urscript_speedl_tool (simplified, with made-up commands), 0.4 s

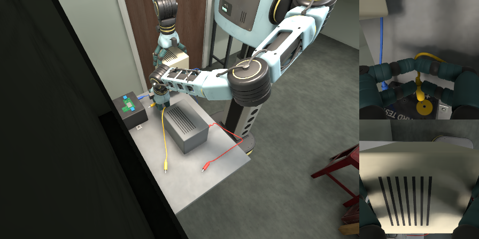R -62 494 698, 0 100 0, 82 0 57, 112, tips 19 -71 126, 19 72 126, -19 72 126, -19 -70 126. L -120 621 554, -18 94 29, 45 34 -83, 0, tips 19 0 108, 19 -11 109, -19 -10 109, -19 10 109. Base. Camera 662, -3 81 59, 100 4 0

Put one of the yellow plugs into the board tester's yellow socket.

right: speedl(in_tool([0.000, 0.000, 0.000, 0.00, 0.00, 0.00]), a=5)
right: rq_move(0)
right: set_thumb([0.000, 0.000, 0.000])
right: set_index([0.000, 0.000, 0.000])
right: set_middle([0.000, 0.000, 0.000])
right: set_ring([0.000, 0.000, 0.000])
left: speedl(in_tool([0.001, 0.001, 0.005, 0.00, 0.00, 0.00]), a=5)
left: rq_move(255)
left: set_thumb([0.000, 0.000, 0.000])
left: set_index([0.000, 0.000, 0.000])
left: set_middle([0.000, 0.000, 0.000])
left: set_ring([0.000, 0.000, 0.000])
set_base([0.000, 0.000, 0.000])
